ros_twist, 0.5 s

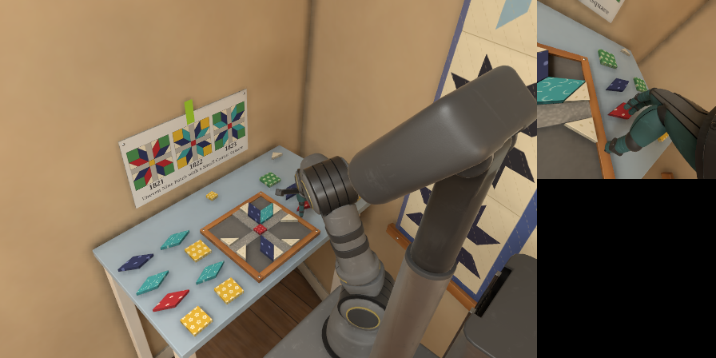R 425 -227 873, 0 1 -100, 61 -79 0, 61, tips 12 3 105, 18 77 106, 3 76 106. Base. Camera -133 481 1691, 55 -55 -63, -70 -71 1

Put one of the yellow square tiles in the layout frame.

twist: {linear: {x: -0.052, y: -0.178, z: 0.000}, angular: {x: 0.00, y: 0.00, z: -0.68}}
gripper: {position: 0.066}
thumb: {thumb_x: 0.000, thumb_y: 0.000, thumb_z: 0.000}
index: {index_x: 0.000, index_y: 0.000, index_z: 0.000}
middle: {middle_x: 0.000, middle_y: 0.000, middle_z: 0.000}
cmd_vel: {linear: {x: 0.000, y: 0.000}, angular: {z: 0.000}}
